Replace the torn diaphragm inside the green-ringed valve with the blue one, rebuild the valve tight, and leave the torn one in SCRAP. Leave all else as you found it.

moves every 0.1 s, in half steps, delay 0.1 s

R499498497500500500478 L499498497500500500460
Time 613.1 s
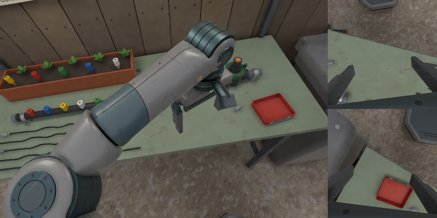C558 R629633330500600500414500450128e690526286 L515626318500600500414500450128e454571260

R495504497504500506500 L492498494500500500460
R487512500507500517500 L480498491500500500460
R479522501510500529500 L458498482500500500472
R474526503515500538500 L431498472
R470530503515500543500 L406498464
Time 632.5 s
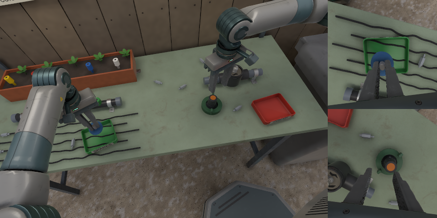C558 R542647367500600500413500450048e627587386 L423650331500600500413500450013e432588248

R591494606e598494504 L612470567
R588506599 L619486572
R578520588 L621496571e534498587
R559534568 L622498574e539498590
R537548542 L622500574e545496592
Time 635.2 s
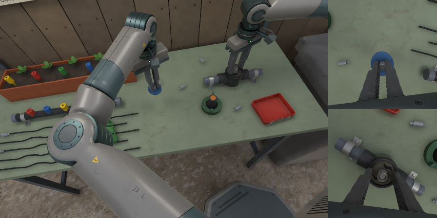C558 R563657392500600500413500450027e648592387 L477646366500600500413500450013e450587286

hold
R501498498500500500493
R501496498
R501486498
R501472498
R499454493
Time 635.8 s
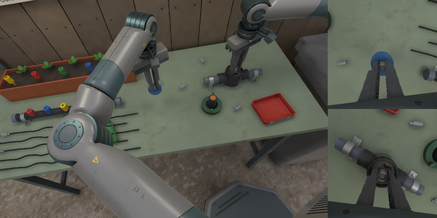C558 R563655392500600500413500450022e648591387 L477646366500600500413500450013e450587286

R499442484
R493444459
R487456434
R483482419
R481510418
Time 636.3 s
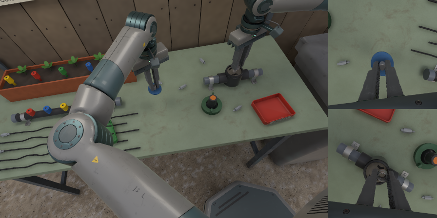C558 R561646383500600500413500450022e646587387 L477646366500600500413500450013e450587286

R486550427
R488582441
R492602461
R496608476e493562497
R498596486e497552496
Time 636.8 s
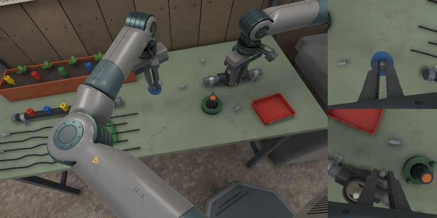C558 R559662372501600500413500450022e642596387 L477646366500600500413500450013e450587286

R500580491
R500554496
R501536498
R501518498
hold
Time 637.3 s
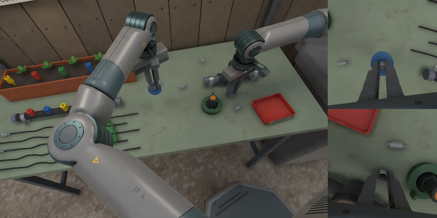C558 R559674371500600500413500450022e642602386 L477646366500600500413500450013e450587286

hold
hold
R501498498502500501510
R501498498502500501509
hold
hold
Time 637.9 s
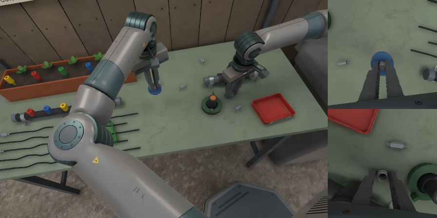C558 R558674371500600500413500450031e642603386 L477646366500600500413500450013e450587286

R501496498
R501484498
R501466498
R500434500
R503408504
R504386515
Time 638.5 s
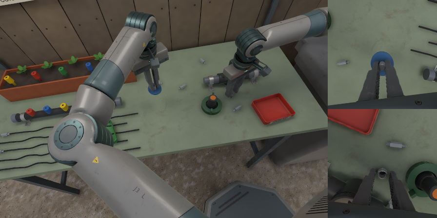C558 R559668372500600500413500450031e642598386 L477646366500600500413500450013e450587286

R509382528e507434503
R512402550e514442502
R517432570
R520474583
R521504585
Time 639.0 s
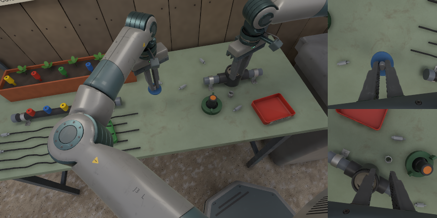C558 R561648381500600500413500450031e646588387 L477646366500600500413500450013e450587286

R516534565500500500500
R510550540
R505548518
R502538505
R500520500
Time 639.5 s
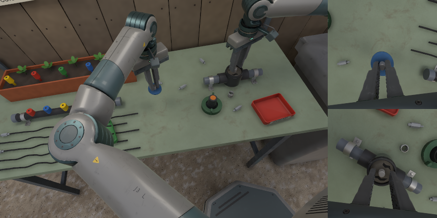C558 R563656392500600500413500450031e648592387 L477646366500600500413500450013e450587286

hold
hold
hold
R501498498500500500480
hold
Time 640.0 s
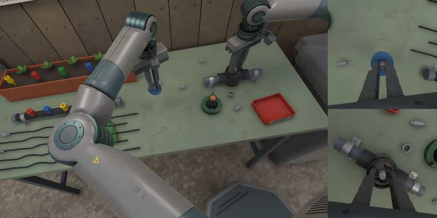C558 R563658392500600500413500450029e648593387 L477646366500600500413500450013e450587286

hold
hold
R501496498 L504498497
R501486498500500500497 L513498500
R502474496500500500497 L531498506
R507456490 L559498515
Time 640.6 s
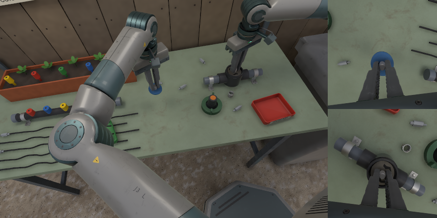C558 R563656392500600500413500450013e648592387 L479646367500600500413500450013e451587286

R515446478 L586498523
R531446457e525470499 L612498531
R552456434 L625498535
R567472415 L631498536
R577484404 L633498537
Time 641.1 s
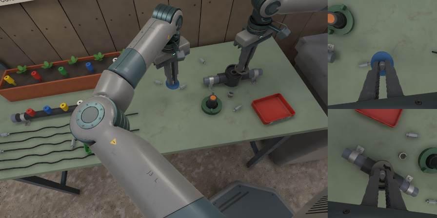C558 R570647383500600500413500450013e655587386 L501646373500600499413499450013e462587298

R580494398 L633498537
R580498397 L633498537
R580506397 L633498537
R577512399e556504485 L633498537
R568530408e547510485 L631498536
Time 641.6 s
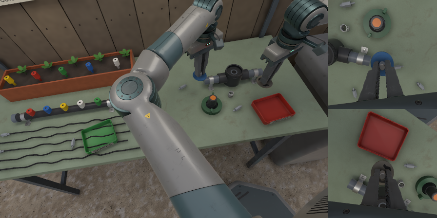C558 R587647362499600501413500450013e669588383 L529646382500600499414499450013e481586312

R557546423 L631498536
R539560446 L628500534
R523560466 L620502533
R510548483 L604506528
R503534490 L583508522
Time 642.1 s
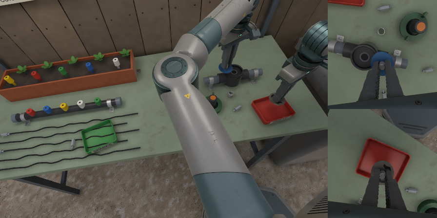C558 R596658352500600500413500450013e675593381 L555647390500600499413499450013e504586322

L556512513503500499500
L531514506
R499500497 L513510502
hold
L501500498
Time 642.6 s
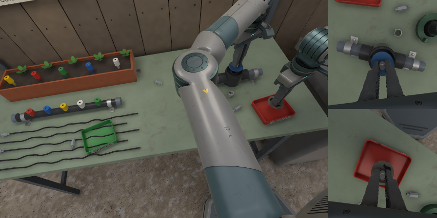C558 R596661351500600500413500450013e675595381 L563650392500600500413500450013e511587324

hold
hold
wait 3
R497498496 L497496496
hold
hold
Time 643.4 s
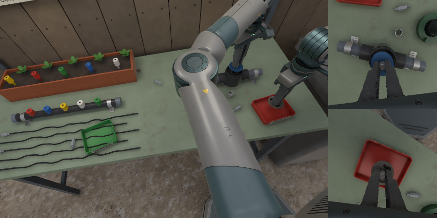C558 R596661351500600500413500450013e675595381 L563650392500600500413500450013e511587324

hold
hold
R499510497 L500510496
R499526497 L500522496
R499548497 L497534496
R499560497 L499534497
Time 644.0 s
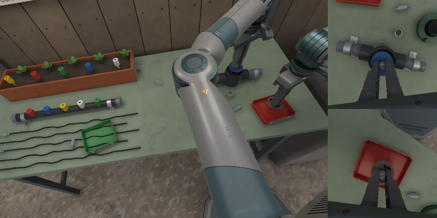C558 R595663351500600500413500450013e674597380 L563652392500600500413500450013e511589324

R499556497 L499530497
R499540497 L500524496
R499522497
hold
L499500497
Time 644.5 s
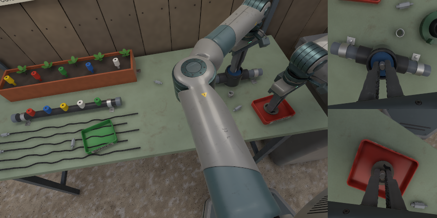C558 R595673351500600500413500450013e675602380 L563657392500600500413500450013e510591324

hold
hold
R501498498500500500521 L499500497500500500517
hold
hold
hold
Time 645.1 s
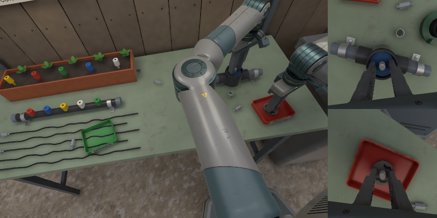C558 R595673351500600499413500450034e675602380 L563658392500600500413500450030e511592324

L500494496
L499484497
L499470497
L494446495
R499496497 L486426491
